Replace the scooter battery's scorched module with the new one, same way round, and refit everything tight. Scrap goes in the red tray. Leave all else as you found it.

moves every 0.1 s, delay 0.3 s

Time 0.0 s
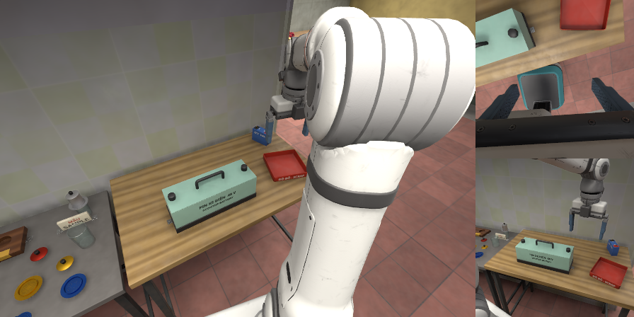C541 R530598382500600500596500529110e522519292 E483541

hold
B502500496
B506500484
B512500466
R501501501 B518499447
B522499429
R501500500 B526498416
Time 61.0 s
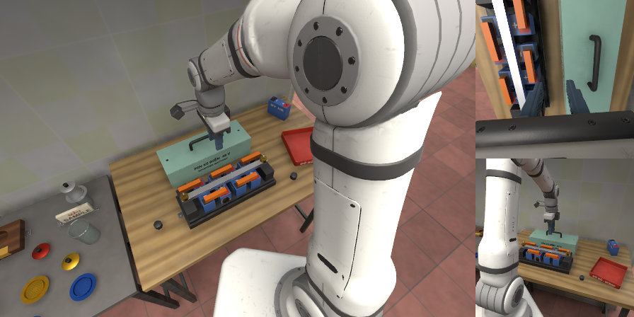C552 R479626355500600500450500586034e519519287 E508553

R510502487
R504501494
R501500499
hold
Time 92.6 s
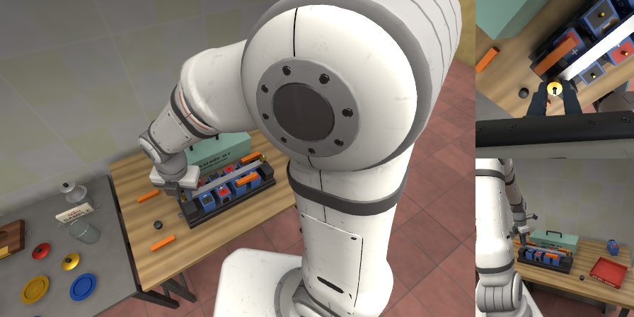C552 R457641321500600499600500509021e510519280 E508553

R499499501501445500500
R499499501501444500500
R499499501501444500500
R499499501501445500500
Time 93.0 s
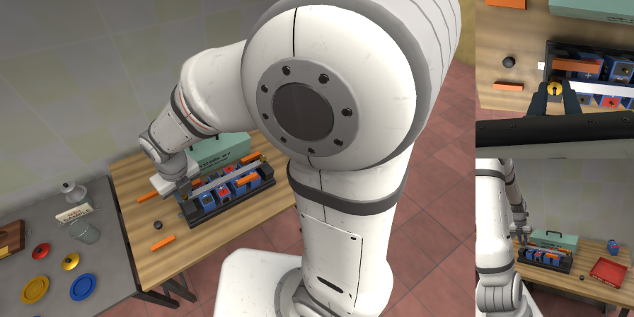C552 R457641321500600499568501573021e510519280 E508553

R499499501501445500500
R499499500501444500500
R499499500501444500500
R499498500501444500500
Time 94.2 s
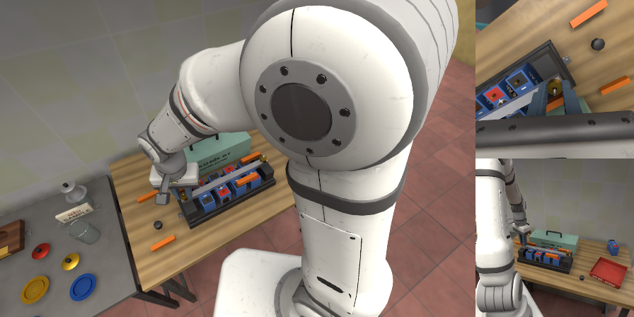C552 R457641321501600500401501484021e510519280 E508553

hold
hold
R500500500
hold
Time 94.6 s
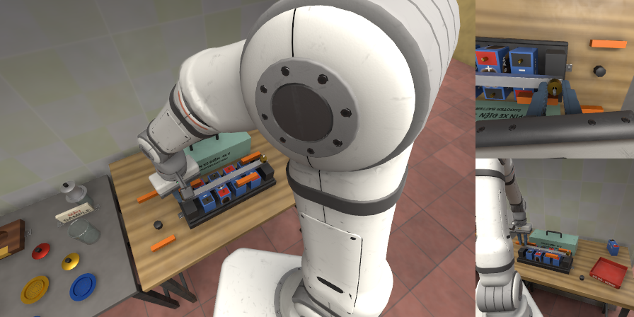C552 R457641321500600500421500439021e510519280 E508553

hold
hold
hold
hold
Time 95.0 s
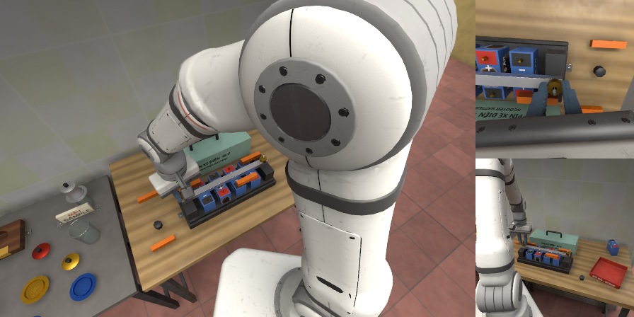C552 R457641322501600500421500438021e509519280 E508553

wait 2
R500499500500500500510
R500498500500501500508
R500496500500505500500
R500496500500523500500
R500499500500543500500
R500501500500554500500
R500500500500556500500
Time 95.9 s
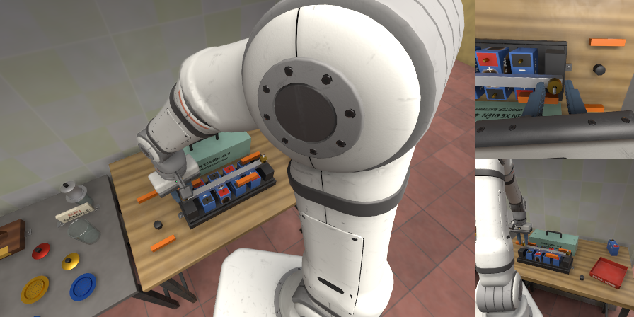C552 R457640322500600500417500444029e510519280 E508553

R500500500500555500500
R500500500500555501500
R500500500500555500500
R501500500500556500500
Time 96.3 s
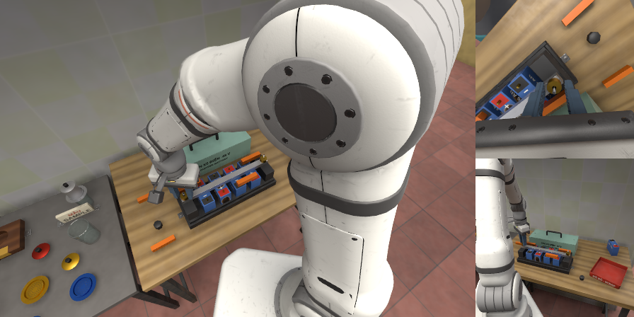C552 R457640322501600500402501519029e510519280 E508553

R500500499500556500500
R500500499500555500500
R500500500500555500500
R500501500500555500500
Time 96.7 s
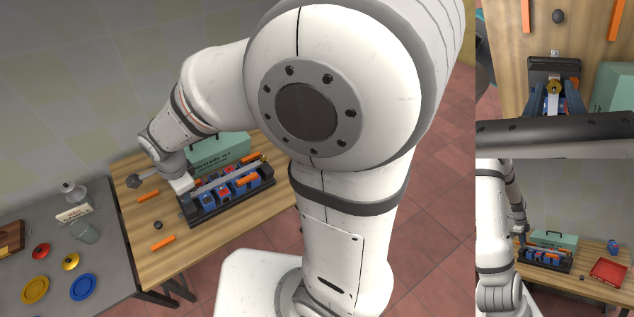C552 R457640321500600500457500590029e510519279 E508553

R500500500500555501500
R500500500500556501500
R500500500500556500500
R500500500499555500500
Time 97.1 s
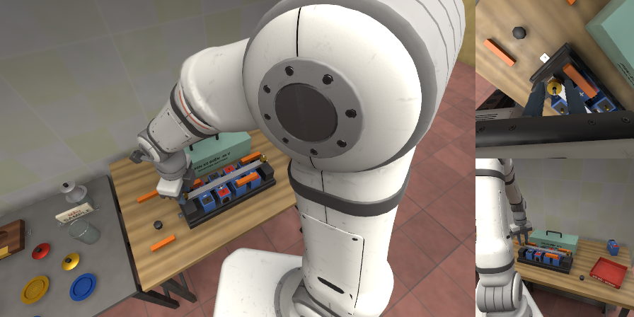C552 R457641321500600500527500596029e510519280 E508553

R500500500499555500500
R501500500500555500500
R500500500500555500500
R500500500500556501500
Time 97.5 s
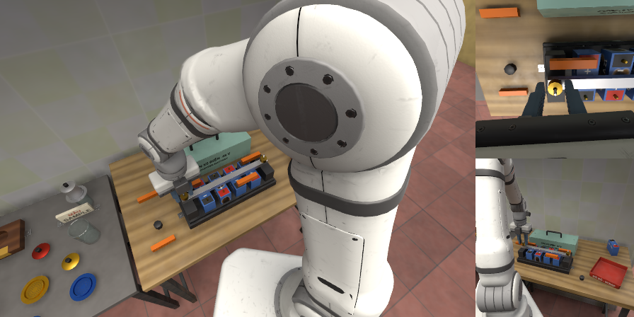C552 R457641321500600500589500546029e510519280 E508553

R500500500500556501500
R500500500500555500500
R500500500500555500500
R500501500500555500500
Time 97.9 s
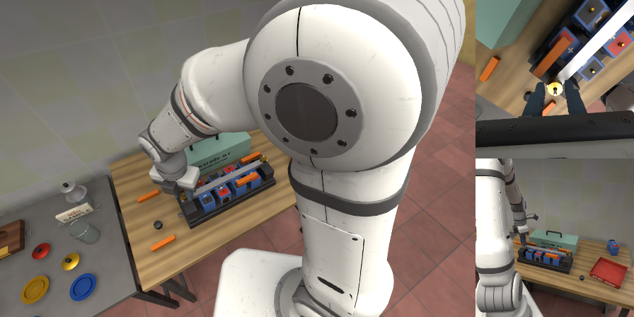C552 R457641322499600500590501456029e510519280 E508553

R500500500500556500500
R500500500500556500500
R500500500500555501500
R500500500500551501471
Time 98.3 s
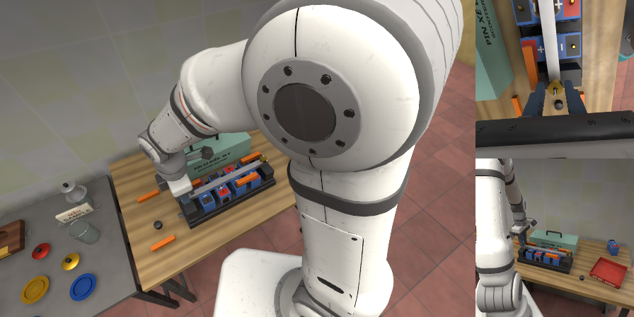C552 R457641322500600500538500408029e510519280 E508553

R500500500500533500500
R500500500500509500500
R500500500500479500500
R500500500500456500500
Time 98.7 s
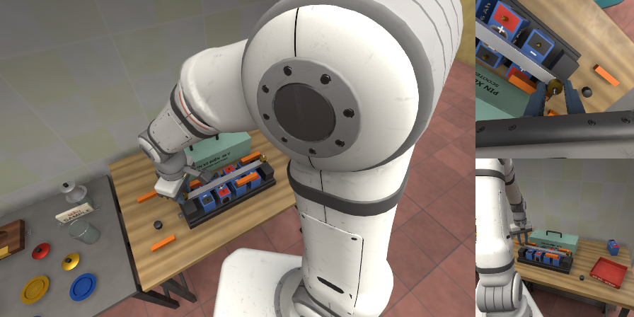C552 R457641321500600500464500407023e510519280 E508553

R500500500500446500500
R500500501501445500500
R500500501501445499500
R500500501501444499500
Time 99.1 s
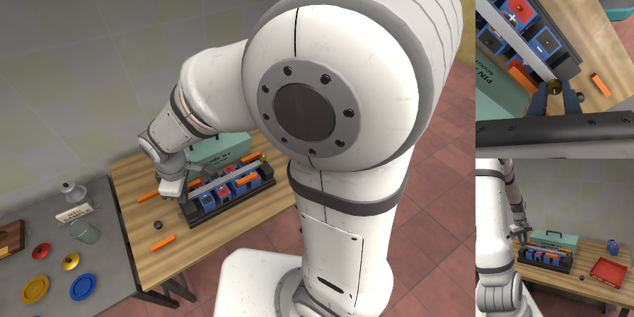C552 R457641321500600500501500400021e510519280 E508553

R500500501501444500500
R500500501500445500500
R500500501500445500500
R500500501501444500500
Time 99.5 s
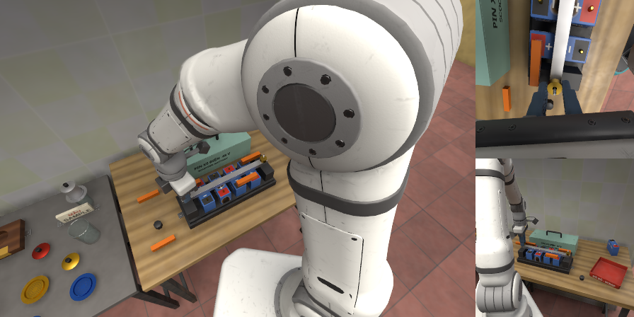C552 R457641321500600500575500433021e510519280 E508553

R500500501501444500500
R500500501500444500500
R499500501500445500500
R499500501501445500500
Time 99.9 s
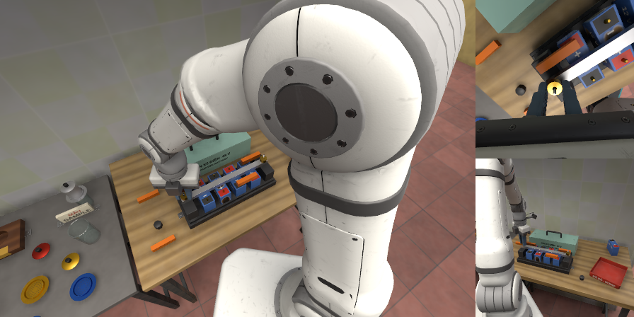C552 R457641321500600500600500510021e510519280 E508553

R499500501501444500500
R499500501500444500500
R499500501501444500500
R499500501501445500500
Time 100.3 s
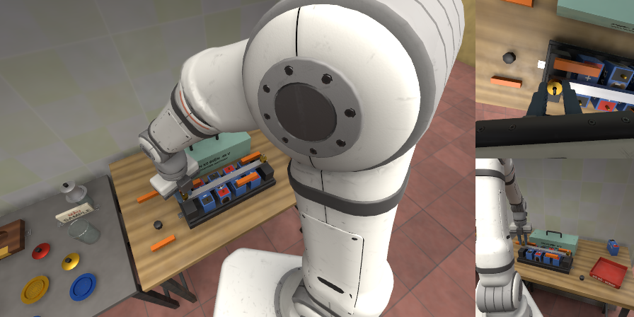C552 R457641321500600499560501580021e510519280 E508553

R499500501501445500500
R499500500500444500500
R499499500500444500500
R500499500500445500500
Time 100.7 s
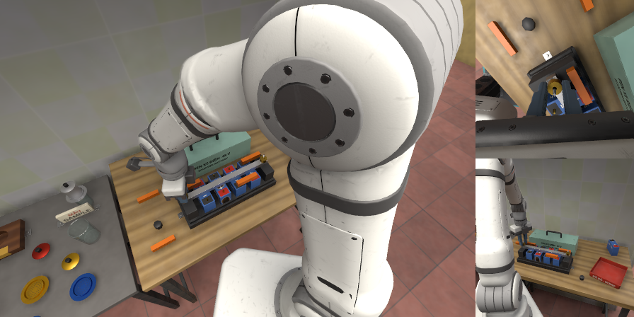C552 R457641321500600500482501598021e510519280 E508553

R500499500501445500500
R500499500501444500500
R500498500500444500500
R500498500500445500500
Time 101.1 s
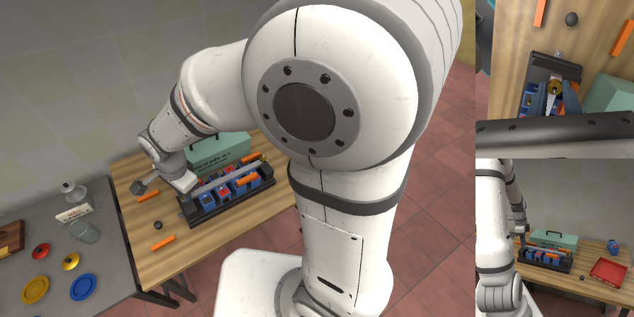C552 R457641321500600500410500545021e510519280 E508553

R500499500500445500500
R500499500500448499500
R500499500500467499500
R500499500500488500500
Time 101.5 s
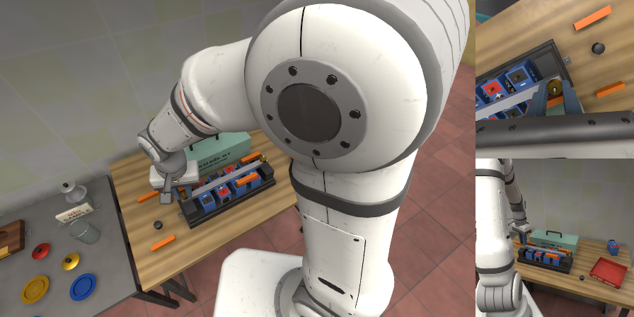C552 R457640321500600500403500474021e510519279 E508553

hold
hold
R500494500
R500486500
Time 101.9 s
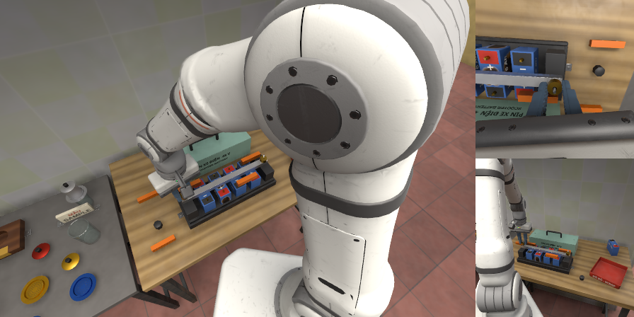C552 R457640321500600500421500439021e510519279 E508553

R500479500
R500476500
R501474500
R500474500
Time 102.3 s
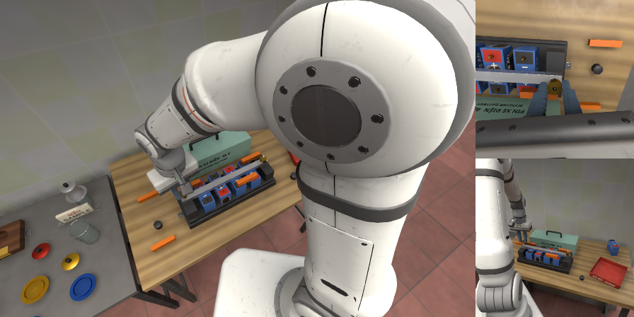C552 R457636321500600500421500439021e512518278 E508553

R499476502500503500500
R498481506500509500500
R495491518500524500500
R492502530500539500500
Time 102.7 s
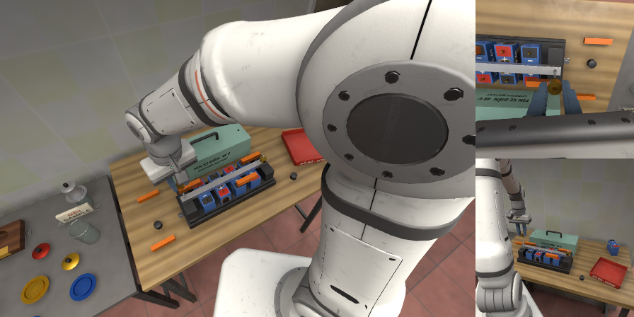C552 R457625322500600500421500439021e517516274 E508553

R490511538500548500500
R489515540500552500500
R489518539500553500500
R489521538501553500500
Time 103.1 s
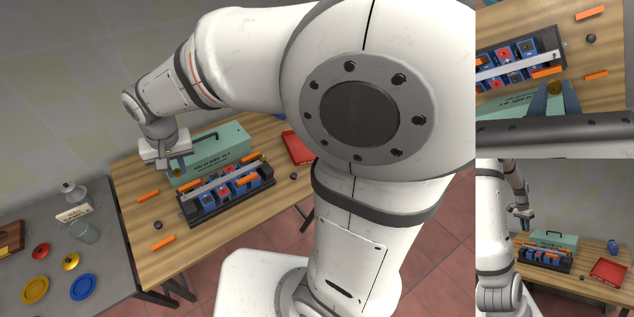C552 R454623331500600500403500478021e515517277 E508553

R491524535501552501500
R492527530501548501500
R495525520500535500500
R497521509500520500500
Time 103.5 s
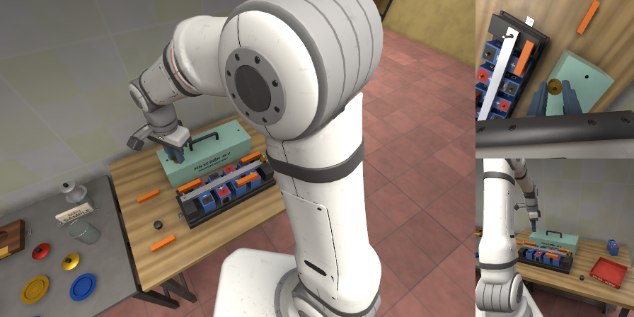C552 R449631348501600500415501553021e505523290 E508553

R499515502501509500500
R500511500
R500506500500500500500
hold
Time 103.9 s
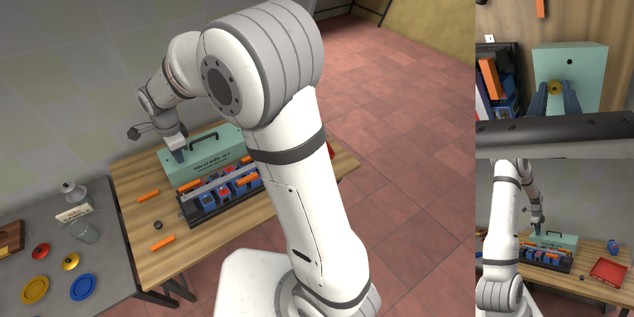C552 R447642355500600500448500585021e499530300 E508553

hold
R501502500
R501501500500499500515
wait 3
R500499499
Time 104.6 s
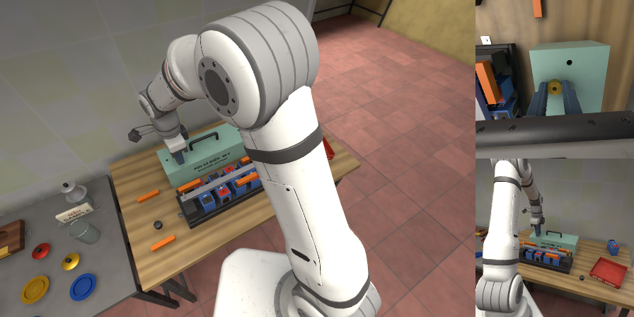C552 R447642355500600500448500585021e498530300 E508553

hold
R500498500
R500493500
R500487500500501500495
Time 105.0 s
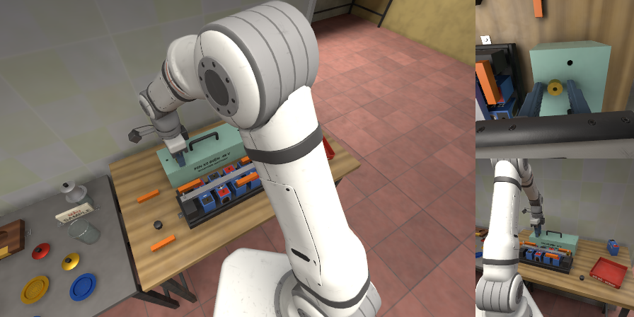C552 R447643355500600500447500585036e498530300 E508553

R501480500500503500500
R502476500500505500500
R503475500500512501500
R505476499500519500500
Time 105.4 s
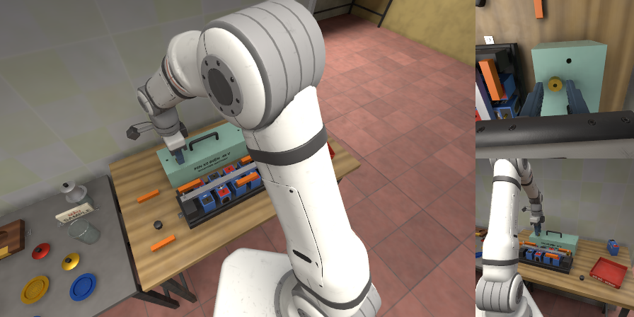C552 R447639355500600500448500586031e499529299 E508553

R508477500499528500500
R511478500500536500500
R514480500500543500500
R517483500500548500500
